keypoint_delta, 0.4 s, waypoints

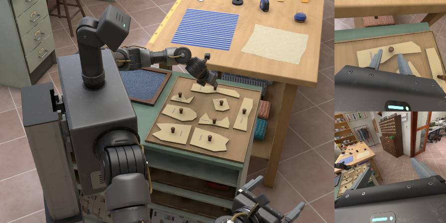R 276 839 672, 70 14 70, 71 -1 -71, 110. L 210 1209 1640, 41 76 50, 77 0 -64, 42. Base. Camera 2087, 0 65 76, 100 0 0

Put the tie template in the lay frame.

R499500500501499500501499500 L521531514502500499493501503 B500500500
